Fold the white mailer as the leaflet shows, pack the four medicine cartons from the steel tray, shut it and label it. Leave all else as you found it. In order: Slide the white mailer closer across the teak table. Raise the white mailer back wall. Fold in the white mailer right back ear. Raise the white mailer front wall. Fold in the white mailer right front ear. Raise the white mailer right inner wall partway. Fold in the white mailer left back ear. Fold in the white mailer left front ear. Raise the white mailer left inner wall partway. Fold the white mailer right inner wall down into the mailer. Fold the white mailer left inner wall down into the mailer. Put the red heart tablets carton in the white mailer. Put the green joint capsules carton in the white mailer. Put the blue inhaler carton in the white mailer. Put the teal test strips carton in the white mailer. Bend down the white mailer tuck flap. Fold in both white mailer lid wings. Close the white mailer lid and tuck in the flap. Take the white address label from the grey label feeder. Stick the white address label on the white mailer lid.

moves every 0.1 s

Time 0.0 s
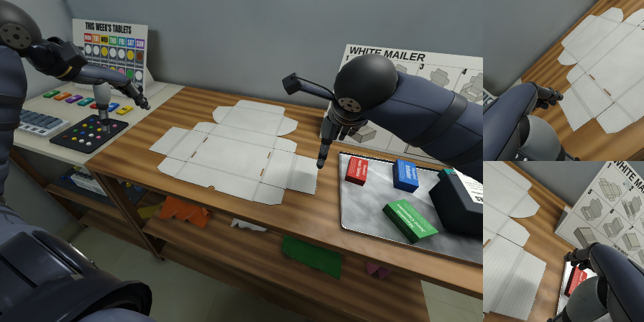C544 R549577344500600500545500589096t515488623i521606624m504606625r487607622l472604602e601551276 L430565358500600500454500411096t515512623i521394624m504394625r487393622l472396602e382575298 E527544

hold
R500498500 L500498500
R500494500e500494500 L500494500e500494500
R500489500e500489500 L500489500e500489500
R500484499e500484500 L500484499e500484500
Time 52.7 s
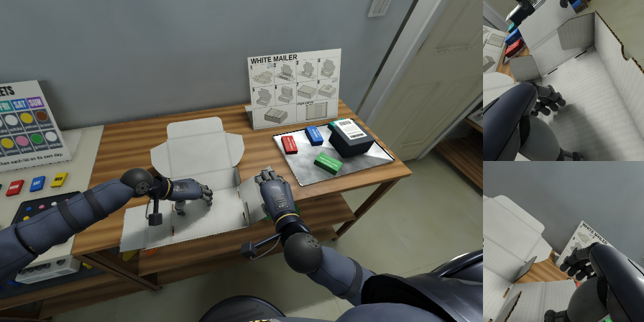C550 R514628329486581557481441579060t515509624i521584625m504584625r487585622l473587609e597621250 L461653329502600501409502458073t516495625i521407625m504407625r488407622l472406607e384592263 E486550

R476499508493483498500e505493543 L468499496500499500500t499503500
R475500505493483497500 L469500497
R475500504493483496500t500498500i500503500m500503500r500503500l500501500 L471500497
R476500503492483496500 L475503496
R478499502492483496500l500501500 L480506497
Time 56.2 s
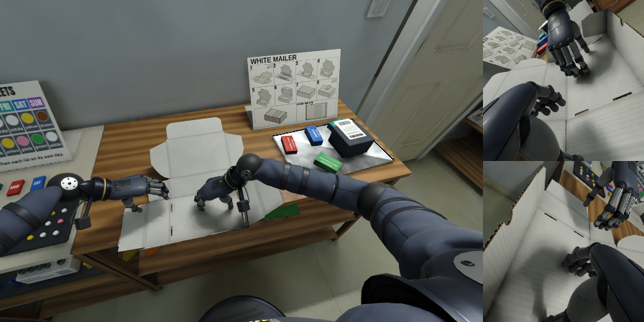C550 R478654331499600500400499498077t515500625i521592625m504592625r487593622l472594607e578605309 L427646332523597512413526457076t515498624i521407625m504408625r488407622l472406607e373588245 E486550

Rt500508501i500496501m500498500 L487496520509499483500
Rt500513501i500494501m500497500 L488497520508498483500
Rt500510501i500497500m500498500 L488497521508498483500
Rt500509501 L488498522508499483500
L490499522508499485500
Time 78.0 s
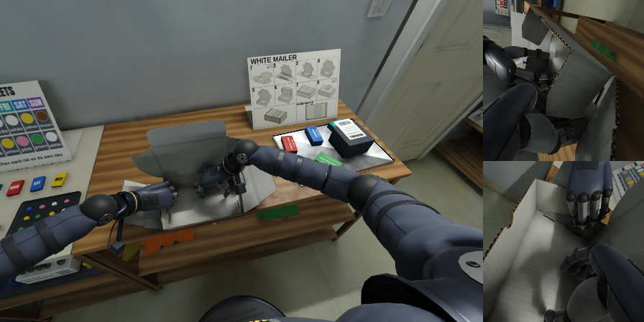C550 R476650341499600500400499498055t516514625i521582626m504586625r487587622l472589609e573603313 L437649337487577563401496484000t515460624i521448626m504448624r487450622l473452609e373587245 E486550

R506454489t501529495i499484498m500490499l501500500e515483508 L498504501
R506462488500501500500t500511499i500495500m500497500r500501500l500501500
R504476489499503499500t499491502i500504501m500499501r500496500l500499500
R502486490498508498500t499471503i501518501m500510501r500503500l500503499
R501491491498513497500t499469501i500521500m500514500r500508500l500506498
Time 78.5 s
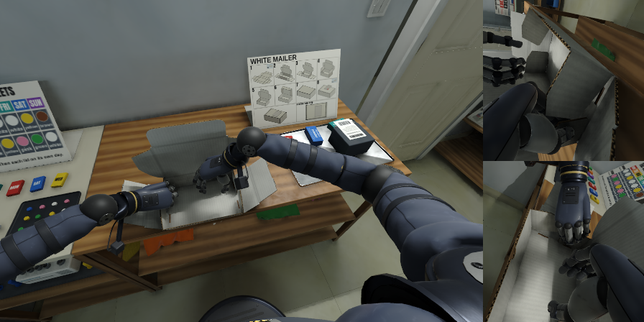C550 R479634335500600499400500507054t515515625i521583626m504585625r487588622l473590609e578597315 L437649337487577563401496484000t515460624i521448626m504448624r487450622l473452609e373587245 E486550

R500495491497516496500m500512500l500506498
R499497492497517495500t500497500i500499500m500498500r500497500l500497501
R499497493497518495500t500496500i500502500m500502500r500502500l500502499 Lt502472487r501507496
R499498493497518495500t500495500i500504500m500505500r500504500l500504498
R499499493497518495500i500507500
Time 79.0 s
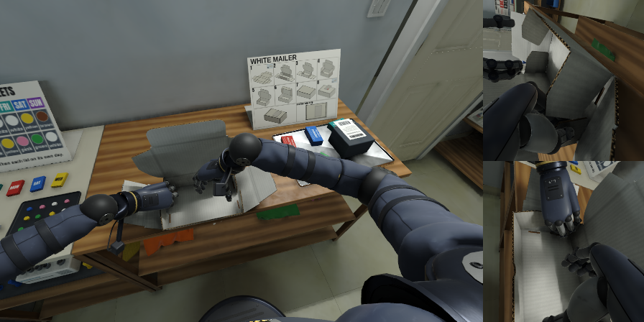C550 R479632330507599492409510540081t515499624i521595626m504595625r487596622l473596606e576599315 L437649337487577563401496484000t515460624i521448626m504448624r487450622l473452609e373587245 E486550

R499500492497518495500t500497500i500503500
R500501492497518495500t500497500i500503500m500503500r500503500l500502499
R500502491498517495500t500496500i500504500m500504500r500504500l500502499
R500504490498517495500t500496500r500504500l500502499
R500505490497518495500t500497500i500503500m500504500r500504500l500502499
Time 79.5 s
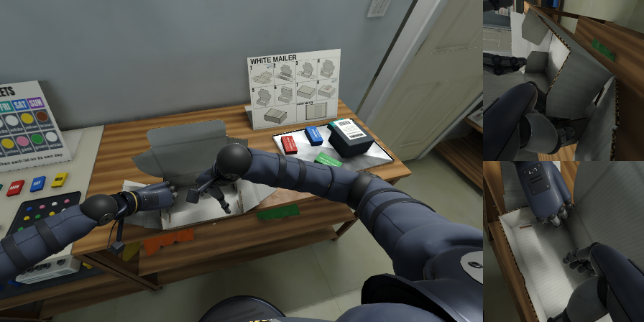C550 R479633324512598484429520567093t515493624i521601625m504600625r487601622l473599605e570602314 L437649337487577563401496484000t515460624i521448626m504448624r487451622l473452609e373587245 E486550

R500507491497518495500t500497499i500503499m500504500r500504500l500503499
R500510491497517495500
R500513493498514495500l499502499
R500518495498510496500t500501500i500501499m500498500r500498499l500499500
R499529498t500501501m500498500
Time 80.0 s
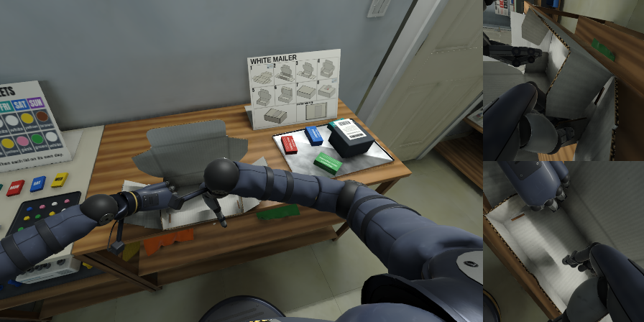C550 R480640320514596476450528582094t515491624i521599626m504603625r487603622l473600605e564607312 L437649337487576563401496484000t515460624i521448626m504448624r487451622l473452609e373587245 E486550

R499537501e504509491
R500532502500500500500e504506494
R500519502499500500500
R499509501
Rl499504498
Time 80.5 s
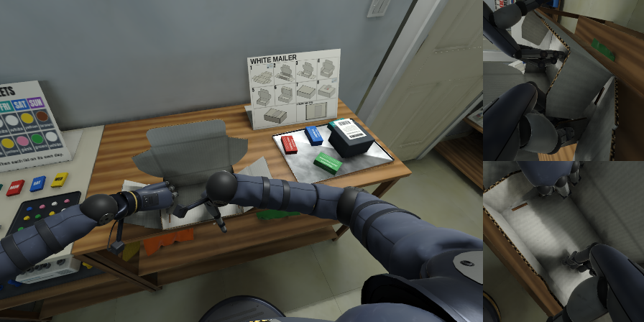C550 R479651321514596476450528582092t515492624i521597627m504600624r487602621l473598606e565610309 L437649337487576563401496484000t515460624i521448626m504448624r487451622l473452609e373587245 E486550

hold
Ri500505498m500503501
Rt500504500i500503498m500498501r500496500l499499501
R499504502497500498500t500505500i500502499
R498504504495500497500t500508500i500498499m500494501r500494500l500496502 Li498521490m500506496r502508496
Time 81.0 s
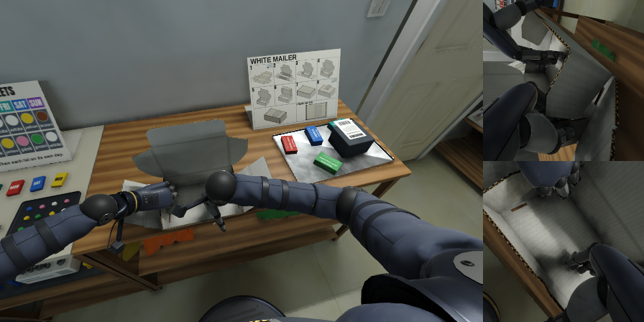C550 R479651322515596476451529582085t515496624i520595627m504597625r487598621l472598606e564610309 L437649337487576563401496484000t515460624i521448626m504448624r487451622l473452609e373587245 E486550

R497505506494500497500t500505500i500496499m500494501r500494500
R497505507493500496500t500508500i501498498m500491500r500490500l500494502
R497507507493500495500t500499500m500495500r500494500l500491503
R497507506493500495500i500496498m500495500r500494500l500498501
R499506503494500496500t500507501i500503500m500499500l500497501 Lt502471486m501505497
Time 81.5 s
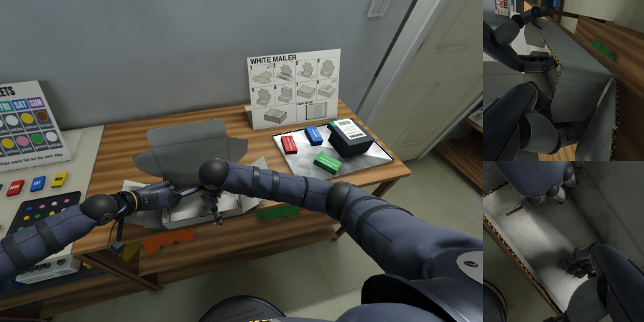C550 R477651325519593467452538579074t514498624i521586625m504587625r487588621l472591608e559608311 L437649337487576563401496484000t515460624i522448626m504449624r486451622l473452609e373587245 E486550

R500506501t501523500i500498501m500496500
Rt502536497i500492501m500494499
Rt502533495i500490500m500493499
Rt502522495i500486498m500489499r500498500l500499500
Rt500510498i500490498m500488500r500490500l500490500 L498504500500500500500
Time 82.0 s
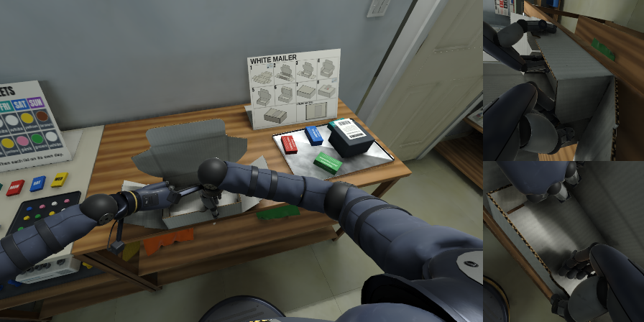C550 R477652325520592466453540579029t517531622i521573625m504577624r487586621l473587609e558608311 L437648337487576563401496484000t515460624i522448626m505449624r486451621l473452609e373587245 E486550

R500503501t500501500i500496499r500484501l500484500 L498504500504500501500
R500503501t499498501m500494500r500485501l500485500 L499505499509500502500
R500502501t499484503i500506501m500505501r500499500l500500499 L500506499512500503500
Rt499473502i501516501m500515501r500512500l500513500 L500506499513500503500
Rt499471501i501520501r500515500l500513500 L499506499512500503500
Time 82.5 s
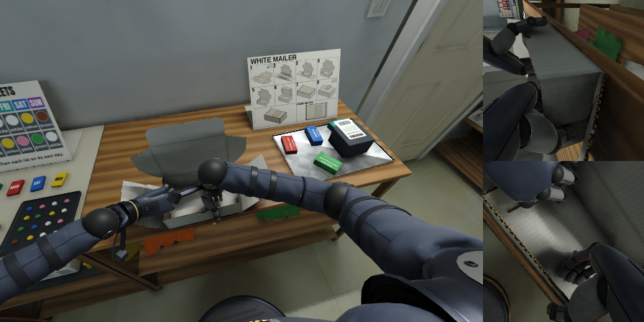C550 R477652325521591465453540578039t516518624i521571624m504573624r487576622l473579609e558608311 L437649337484564575401495484000t515461624i522448626m505449624r487451621l473452609e374593239 E486550

Rt499477499i501522501m500514501 L499506499511500503500
Rt499487498i500521500m500512501l500503500
R500505502t500504500i500521500m500511501r500503500
Rt500510501i500522499m500511501
Rt500511501i501523498r500500499 Lr503508496
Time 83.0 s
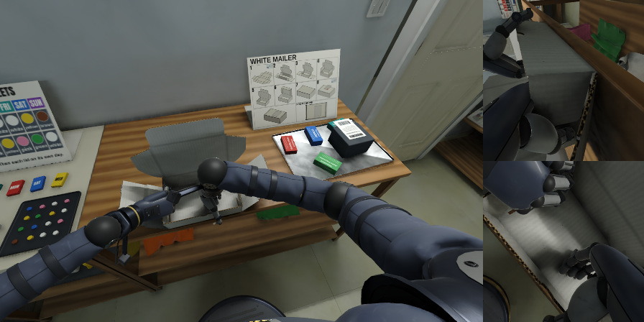C550 R477651325520592466452540578063t515502624i521579625m504583625r487586622l473588609e558608312 L437649337483556581402494483000t515461624i522448626m505449623r487451621l473452609e375597235 E486550

Rt500503500i501512500m500503501r500496500l500497500
Rt501505500i500498500m500499500r500490500l500491500
R500507503t501517499i500489499m500495500l500491500 Li497521490m500504498r501506497
Rt502529497i500484498m500493500 L499505500500500500500
Rt502528496i500485497m500494499
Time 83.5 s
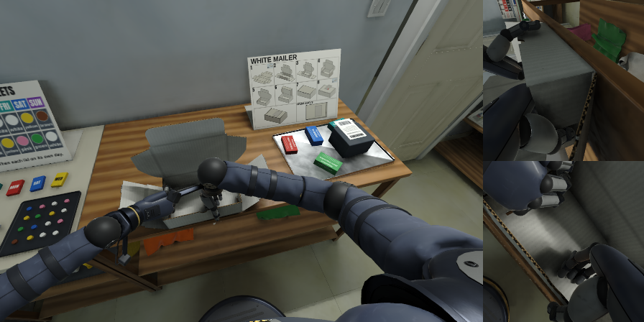C550 R477652325520592466453540579033t516525623i521568624m504577624r487577622l473578609e558608311 L437649337483556581402494484000t515461624i521448626m504449624r488451622l473452609e376597234 E486550

Rt501516497i500492498m500497500
R500502501t500508498i500490499m500490500r500493500l500493500 L499504501500500500500
Rt499500500i500495501m500492501r500487500l500488500
Rt499499501i500498501m500495501r500490500l500490500
Rt499494502i500507502m500502501r500498500l500499500 L499504500
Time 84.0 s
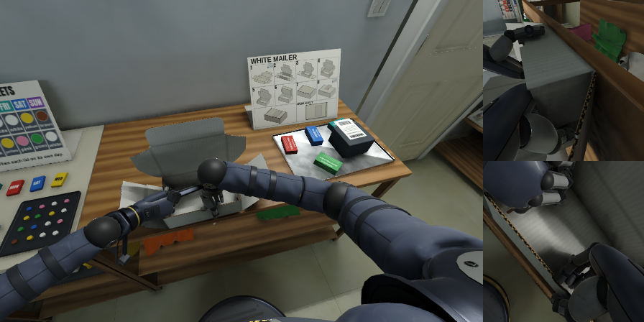C550 R477653325521591465453541578016t516532622i521558623m504568624r487566622l473568610e558608311 L437649337483556581401494484000t515461624i521449626m504449624r488451622l473452609e376597234 E486550

R499500501t499490502i500514502m500506501r500507500l500507500
Rt499489502i500514502m500506501r500509500l500509500
Rt500491501m500506501
Rt500494501i500507501m500505501
Rt500496500i500507500m500505501
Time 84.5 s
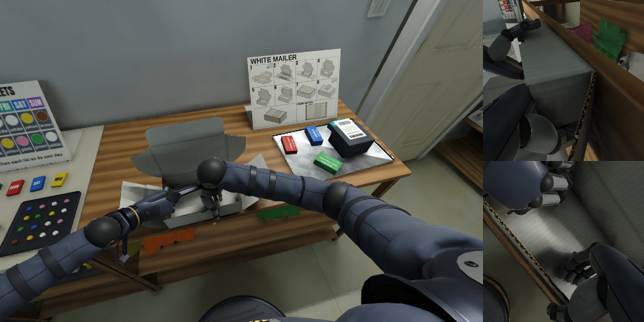C550 R477652325521591465453540578038t515518625i521570625m504573625r487575622l473577610e558608311 L437649337483556581402494484000t515461624i521448626m504449624r488451622l473452609e376597234 E486550

Ri500508500
Ri500508501m500505501
Rt500501500i500508501
hold
Rt500502500i500508501m500504501
Rt500503500
Rt500507499i500501500m500500501r500494500l500495500
R500503502t501519496i500493499m500496499
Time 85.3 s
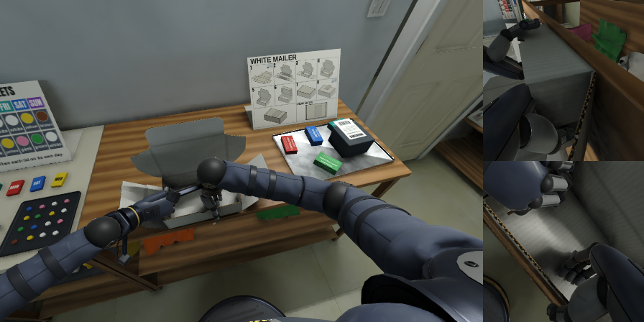C550 R476652325521592466453540578040t515519624i521573625m504574625r487574622l473576610e558608312 L437649337483556581402494484000t515461624i521448626m504449624r488451622l473452609e376597234 E486550

R500504502t502529492i500486497m500493498
R500504502t502526492m500493498
Rt501514496i500491498m500494499r500497500l500497500
R499501502t501503500i500499501m500497501r500495500l500494500
Rt500497502i500502502r500494500l500493500 L501505500501500500500
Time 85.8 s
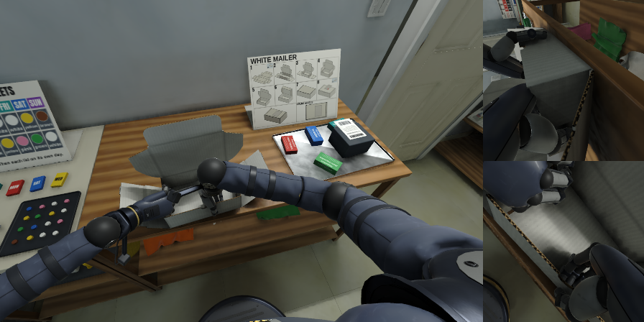C550 R477653326521591465453541578007t516540620i521559622m504565623r487567622l473569610e558608311 L436649337483556581402494483000t515461624i521448626m504449623r488452621l473452609e376597234 E486550

Rt500496502m500499501r500495500l500494500 L501505499502500501500
Rt499494502i500502501r500496500l500496500 L500506499503500501500
Rt499491502i500505501m500503501r500499500l499500500 L500506499503500501500
Rt500490502i500508501m500507501r500510500l500511500 L500506499503500502500
Rt500489502i500510501m500508501r500509500
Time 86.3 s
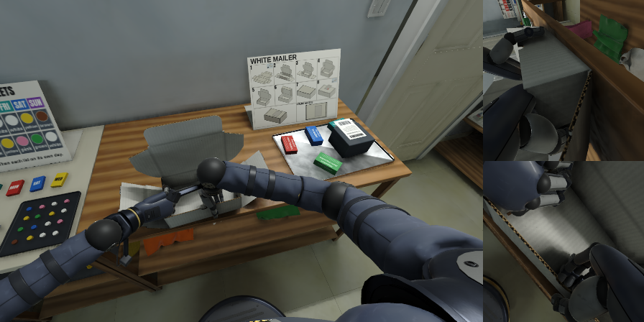C550 R476653326521591465453541578020t515530623i521564624m504566624r487564622l472566610e557608311 L437649337482553583402494483000t515461624i521448626m504449624r488452621l473452609e377599232 E486550

Ri500510501m500509501r500509500 L499507499
Ri500510501m500508501
Rt500498500i501510501
Rm499506502
Ri501510502m499506502 L499508499503500501500t503470486i497522489m500503499
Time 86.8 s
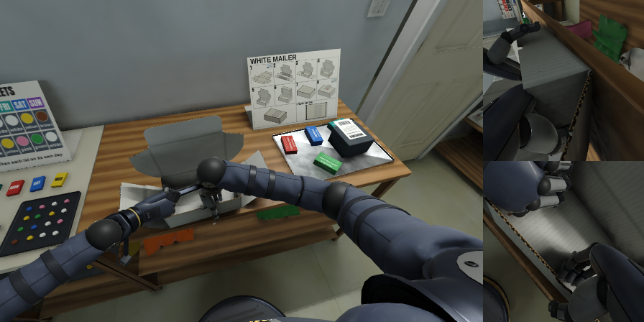C550 R476652326521592465453540578033t515522624i521569624m504571624r487572622l473574610e557608312 L437649337482553583402494483000t515461624i521448626m504449624r488452621l473452609e377599233 E486550

R500502500t500496500i500514501m499510502r500504500l500504500 L499509499
R502502499i500515501m500511502 L499509499503501501500
R502501498t500492500i500520500m500515501r500508500l500508500
R503500497t500493500i500520500m500515501
R502489498i500518500m500514500r500505500
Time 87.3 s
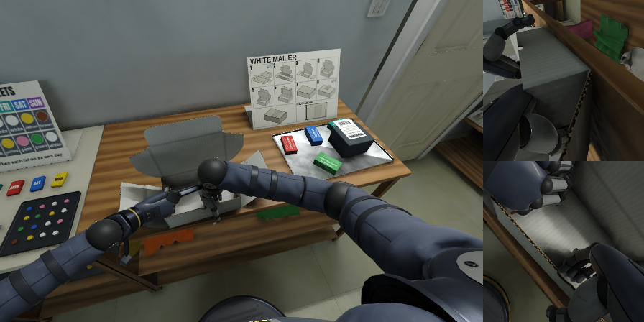C550 R477651325520592466452540578051t515515624i521581625m504582625r487580622l473582610e558608312 L437649337483552583402494483000t516461625i522449626m504449624r488452621l473452609e377599233 E486550

R501471500t500497500i500514499
R499457500i500499500m500498500
R499453500i500490501m500492500 Lt503467483i497519491m500504497r500503498
R502461501500498501500i500489501m500491500
R507477503501496503500i500492500e510489507
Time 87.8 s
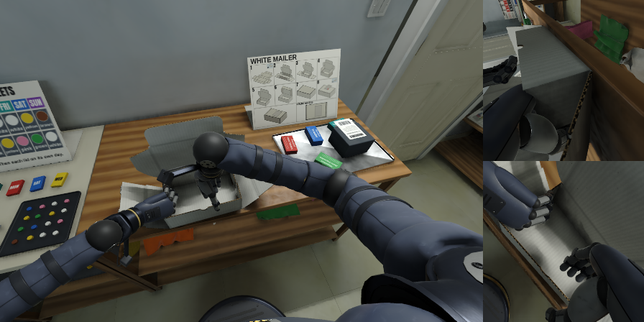C550 R478630324520592467451539578056t515512624i521584626m504583626r487582622l473583610e557602316 L437649337483552584402494483000t516461624i522448626m504449623r487451621l473452609e377599232 E486550

R515488506503494505500
R522492510505491509500
R526494511505489511500 Lt503468485
R528495512506488512500
R529496513506488513500 L498509500
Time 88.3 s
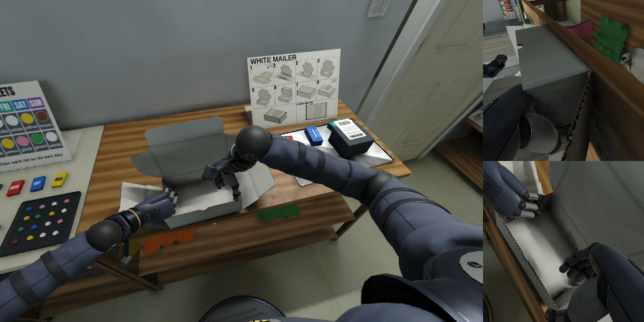C550 R491626330507598479431520569054t515512624i521581625m504582625r487582622l473583610e577600314 L437649337483552584402494483000t516461624i522448626m504449623r487451621l473452609e377599232 E486550

R529498512506487513500
R529499513506487513500
R530499513506488513500
R530499514506488513500
R529500514506488513500
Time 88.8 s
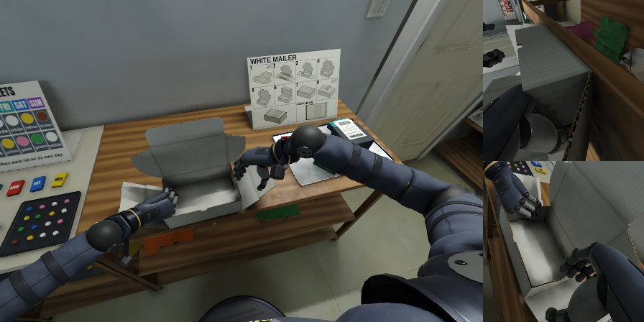C550 R507625338486599490414493551054t515512624i521581625m504582625r487582622l473583610e604594300 L437649337483552584402494484000t516461625i522448626m504449623r487451621l473452609e377599232 E486550

R528502515507488513500
R528502516507488513500
R528503518506488512500
R527504518506487512500
R526505518507487513500
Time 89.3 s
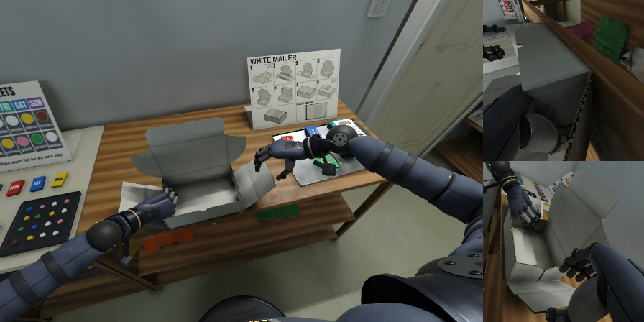C550 R522626347464593496410467528054t515512624i521581625m504582625r487582622l473583610e617587290 L437649337483552584402494484000t516461625i522448626m504449623r487451621l473452609e377599232 E486550

R525505518507487513500
R524506518507487513500
R524508518507487513500
R523510517506488512500
R519511515505489510500
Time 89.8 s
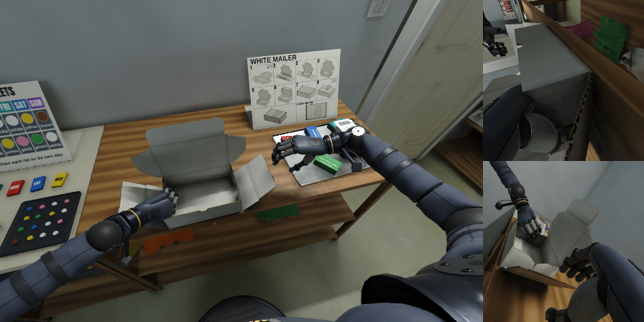C550 R533629355445583497417445504054t515512624i521581625m504582625r487582622l473583610e612596288 L437649337483552584402494484000t516461625i522448626m504449623r487451621l473452609e377599232 E486550

R513514511504492507500
R505520506503495504500
R499530502
R494541500500499500500
R493537499
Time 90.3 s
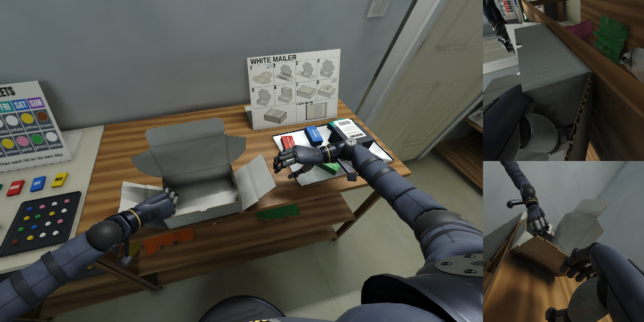C550 R536645358438578496422438495054t515512624i521581625m504582625r487582622l473583610e603604291 L437649337483552584402494484000t516461625i522448626m504449623r487451621l473452609e377599232 E486550

R495519500
hold
hold
hold
hold
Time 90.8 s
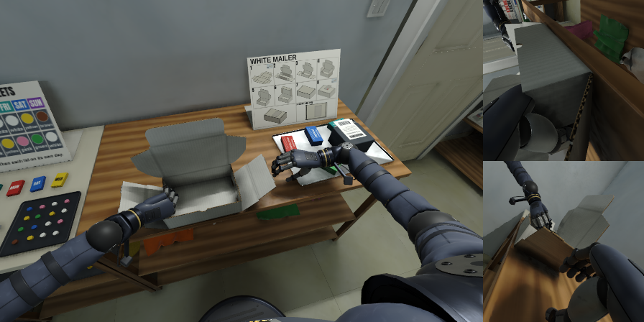C550 R535647358438579496422438495054t515512624i521581625m504582625r487582622l473583610e600606291 L437649337483552584402494484000t516461625i522448626m504449623r487451621l473452609e377599232 E486550

R493501490500497503500e501501498
R486500481499493506500e498504497 Lt503468484i497521491m501504499r501505498
R480492486498490508500e490505504
R476483495498490509500
R475480498498491509500
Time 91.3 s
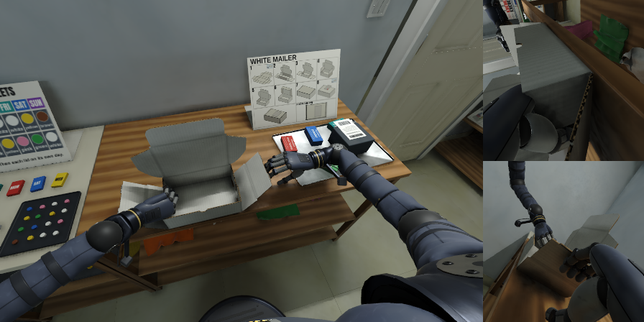C550 R527643351431571486430430486054t515512624i521581625m504581625r487582622l473583610e597608293 L437649337483551584402494483000t516461625i522449626m505449624r487451622l473452609e377599232 E486550

R475481497498493510500
R475483496497496511500
R474486495497499511500 Lm500504498r501506497
R473488494497500511500
R474490494497500510500
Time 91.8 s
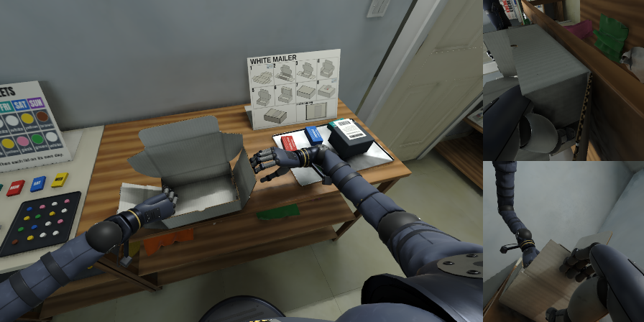C550 R511632348418553478449415486053t515512624i521581625m504580625r487582622l473583610e589612294 L437649337483551584402494483000t516462625i522449626m505450624r487454621l473452609e377599232 E486550

R482494497498500506500
R492499499m500502500 Lm500501498r501502499
hold
hold
Rm501502500 L502508502500500501500m500501500r500500501
